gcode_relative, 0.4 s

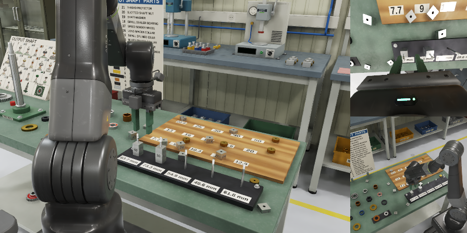R 433 132 95, 0 0 -100, 3 -100 0, 36. Base. Camera -254 -365 468, 81 45 -37, 50 -87 2

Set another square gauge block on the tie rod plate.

G91 G1 X33.6 Y-79.0 Z-18.1 A0.2 B0.1 C8.9 S35.7
